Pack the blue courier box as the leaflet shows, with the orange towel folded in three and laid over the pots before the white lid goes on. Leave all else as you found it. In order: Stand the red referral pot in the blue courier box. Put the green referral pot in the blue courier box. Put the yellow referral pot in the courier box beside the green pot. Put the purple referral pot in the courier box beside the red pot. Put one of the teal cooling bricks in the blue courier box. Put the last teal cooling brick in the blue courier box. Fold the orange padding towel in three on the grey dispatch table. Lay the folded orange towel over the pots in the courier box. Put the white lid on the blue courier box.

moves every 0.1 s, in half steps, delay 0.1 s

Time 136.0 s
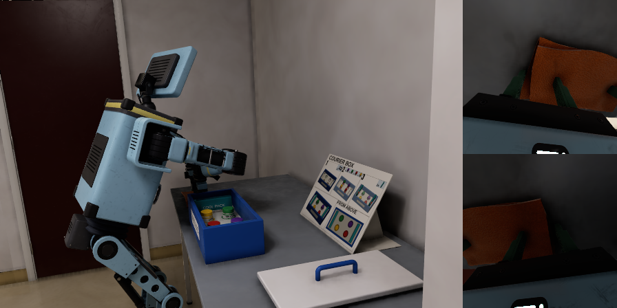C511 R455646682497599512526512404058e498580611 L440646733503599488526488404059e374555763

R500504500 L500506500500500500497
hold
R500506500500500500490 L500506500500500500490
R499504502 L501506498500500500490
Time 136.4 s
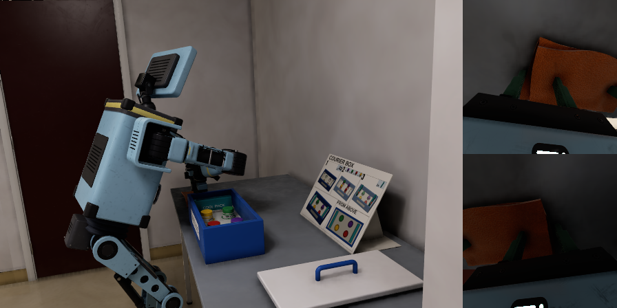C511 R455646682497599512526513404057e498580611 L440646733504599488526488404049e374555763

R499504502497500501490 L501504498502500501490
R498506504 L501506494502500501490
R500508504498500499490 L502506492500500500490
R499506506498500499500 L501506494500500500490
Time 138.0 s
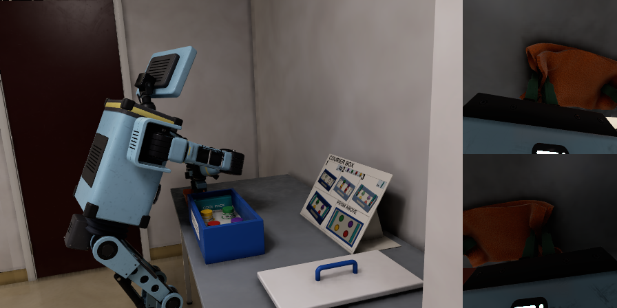C511 R454645686496599513526513404009e496580615 L442645729504599489526488404009e377555763

R500490500 L498492499
R500470500 L498472499
R502448501 L498450499
R500430500 L500430500500500500500
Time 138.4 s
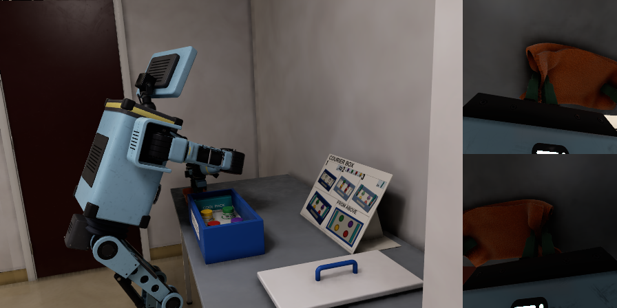C511 R454641687496599512526513404009e497578615 L442641728503599489526488404008e375553763

R500416500e512452508 L500416500
R501408498498500499500 L502410501
R504406497 L503406499e485462499
R505408494 L504406493e492460498
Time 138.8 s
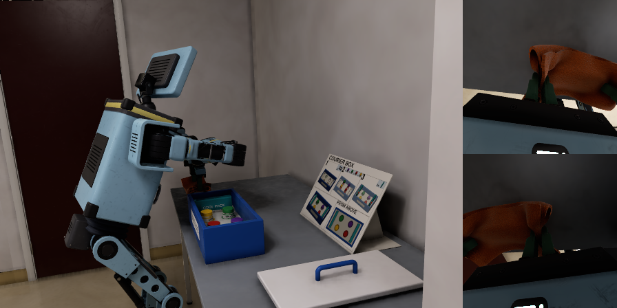C511 R454620687497599512526513404009e499567616 L442620728504599489526488404008e371546764

R512414479 L512412479e511460496
R523424462 L524424465e534468494
R535440446498502499500 L537442447500502500500e555470493
R542462432 L543464434
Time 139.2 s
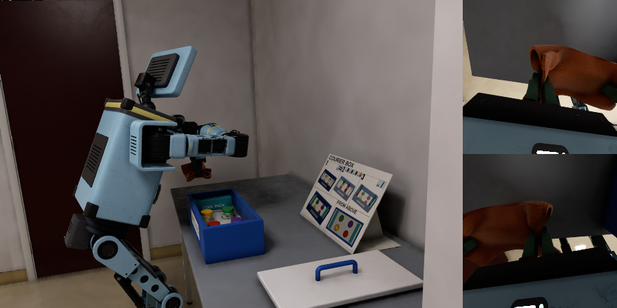C511 R457604681497599513526513404009e505559610 L445604723504599489526488404008e376538762

R543480425 L547480427499502502500
R545490422497502501500 L549490424
R546496420497504501500 L550496422500502500500e587484472
R547496423 L550498422e586484466
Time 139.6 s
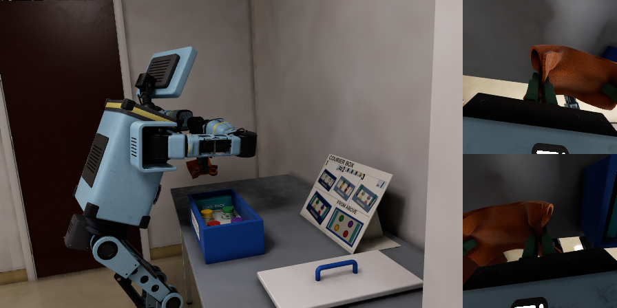C511 R468600662497599512524513404009e512558592 L457600704502599489524488404008e395534758

R547494423 L549498424e583488463
R546496420498502499500 L549498424e580492459
R546494420 L551496423500502500500e579492452
R547494423 L551498423e577494448
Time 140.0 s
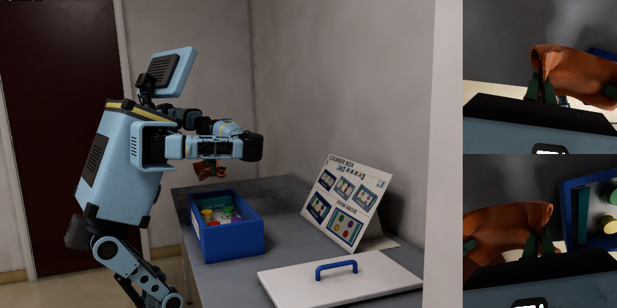C511 R477599647497599513523513404009e514558571 L466599690503599489523488403008e412532748

R547496423497504501500 L550498424e568496447
R546496425 L550498426499502497500e567498441
R542494429 L545496431
R534496441 L537498442
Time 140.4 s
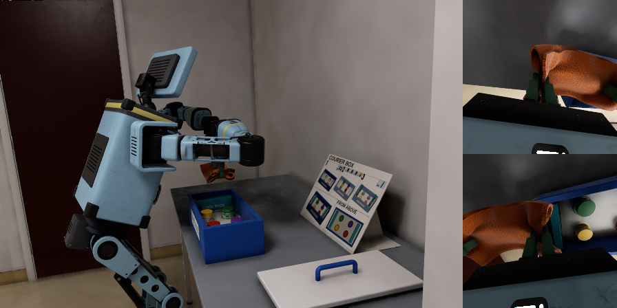C511 R488597629497599512522513403009e512557550 L477598671503599489522488403008e427531736

R519498465 L523500467
L509502491500500500500
hold
R501500503500502500500
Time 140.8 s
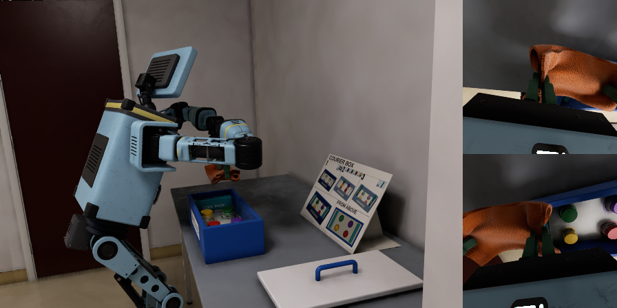C511 R490597625497599512522512403009e510556545 L480597667503599489522488403008e430531732

L500502500
R501500498
hold
hold
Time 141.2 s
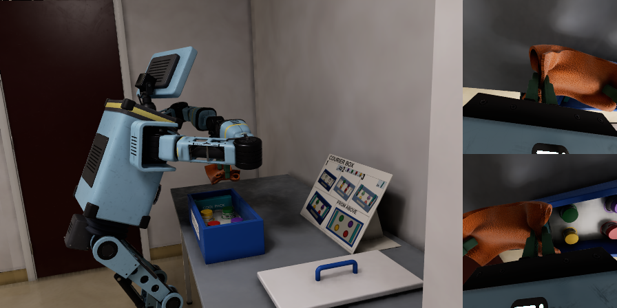C511 R490597625497599512522513403009e510556544 L480598667503599489522488403008e430531732

B498497500
B494491500
B490485500
B487480500
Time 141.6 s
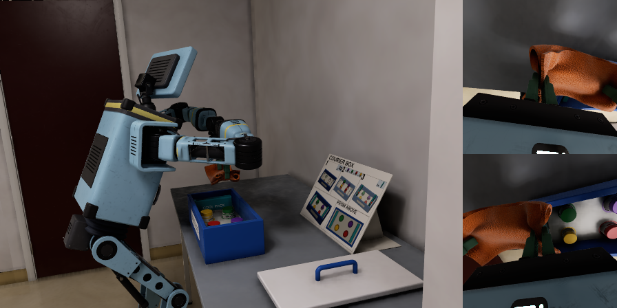C511 R490597620497599512522513403009e510556541 L480598662503599488522488403008e430531728

B484476500
B481472500
B479469500
B478467500
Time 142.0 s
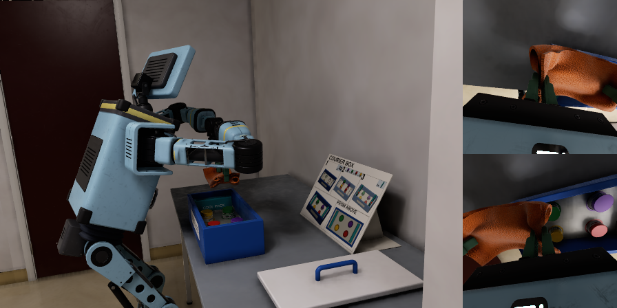C511 R489597604497599512522513403009e509556526 L479598646503599488522488403008e429531714

B477465500
B476464500
B476464500
B477465500
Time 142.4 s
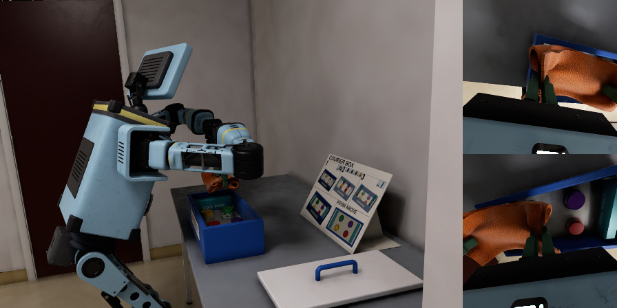C511 R488597588497599512522513403009e508556508 L478598630503599488522488403008e428531695

B478466500
B479469500
B481472500
B484476500
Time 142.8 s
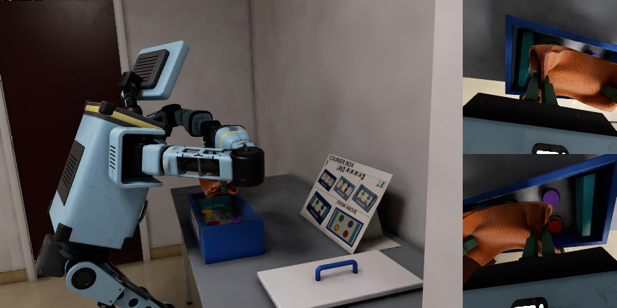C511 R487597569497599513522513403009e507556491 L477598611503599489522488403008e427531679

B487480500
B491486500
B494491500
hold
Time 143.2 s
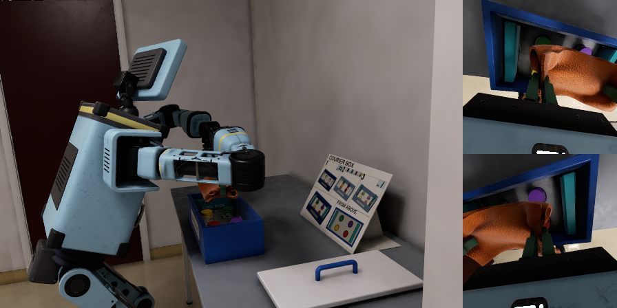C511 R487597563497599513522513403009e506556483 L477598605503599489522488403008e427531671

hold
hold
hold
hold
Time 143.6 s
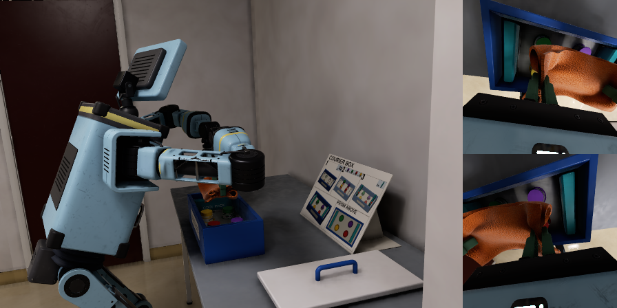C511 R487597563497599512522513403009e506556483 L477598605503599488522488403008e426531671

hold
hold
hold
R501524498500500500500 L501524498
R502548496 L502548496
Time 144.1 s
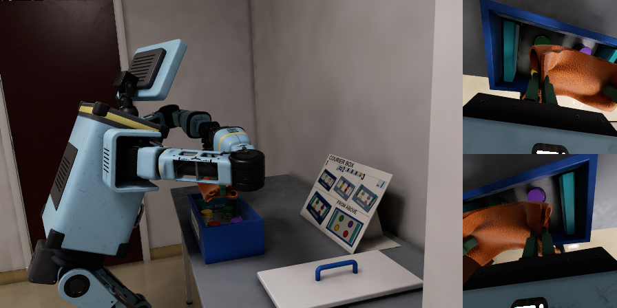C511 R487597563497599513522513403009e506557483 L477598605503599488522488403008e427532671

R502560496500500500500 L502560496
R502560496 L501560498500498500500
R501560498 L500560500
R500558500 L500556500e505524498
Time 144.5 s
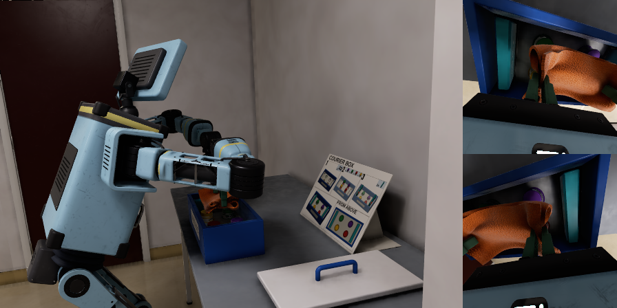C511 R487610563497599513522513403009e505564481 L477611604502599489523488403008e429540670

R500554500500500500500 L500554500e506522496
R499546497500500500510 L499546502500500500510e503520499
R502528492500500500506 L497528505500500500507e497516505
R503508490500500500512 L497508510499500497514e494504508
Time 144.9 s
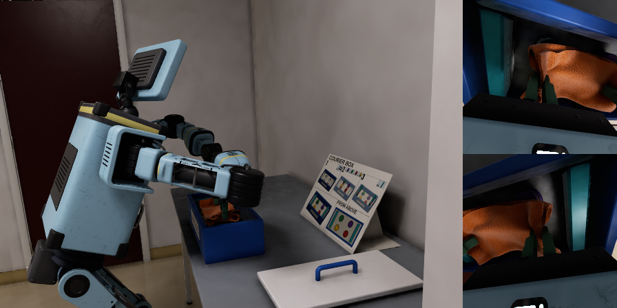C511 R487622562497599513523513403015e503568480 L477622605503599489523488403015e430544670

R502502487 L496502513
R502498487500500500524 L497498514500500500521
R503500486 L498498513
R504500487 L498500513
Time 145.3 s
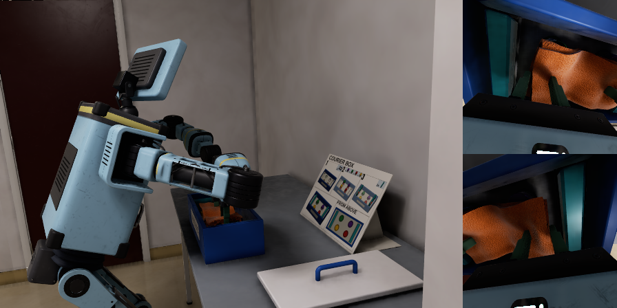C511 R488622560497599512522513403046e502567477 L476622608503599488523488403046e428544672

hold
hold
hold
hold
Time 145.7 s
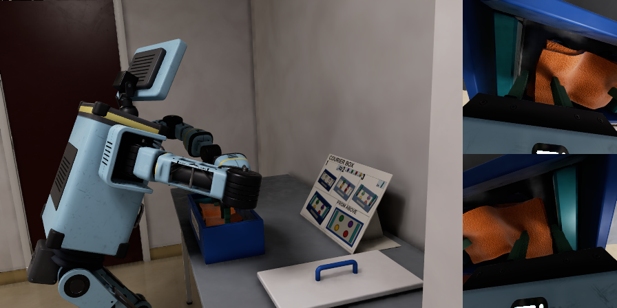C511 R488622558497599512522513403046e502567476 L476622609503599488523488403046e428544673

hold
hold
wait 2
R501474498 L499472502
R505450494 L495446506500500500504
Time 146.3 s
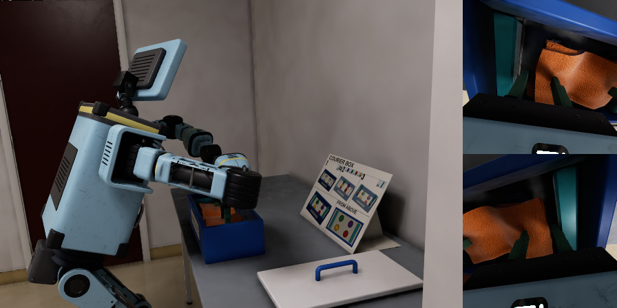C511 R488620558497599512522513403046e502566475 L476620609503599488523488403046e427543673

R528444474 L481436529502500496500
R550454453498500499503 L465440554504500493504e447456545
R566464439496502498500 L456444572506500492500e432456553
R572470435496500498500e468468442 L451448576506500492507e419464556
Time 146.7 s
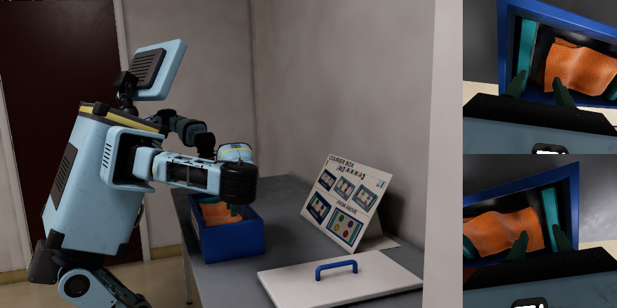C511 R499609547497599511522512403049e498560466 L468606621508599492522490403060e417534682

R576474432496500500500 L450450580506498492500e413472555
R576478431496500498503 L450450580507498490508e403476553
R576486431496500498500 L450452580508500488500e400480545
R577490429496500500503 L450450580508500488507e394484539
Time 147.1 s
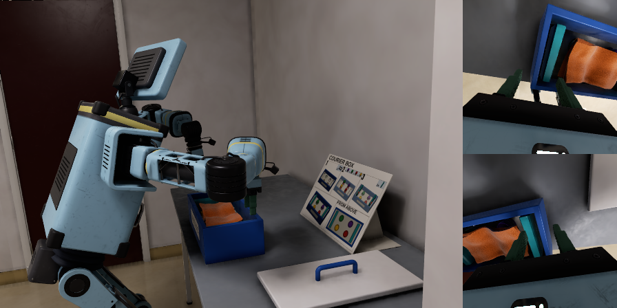C511 R514605534497600509522510403052e491555456 L459596637516599496522493403069e396529693

R579490430495500497500 L452446579509498487500e390488533
R577498429495502497500 L452450579508498488504e392496525
R576504431495502497500 L451450581508500488500
R577510429495500497505 L451448581508500488500
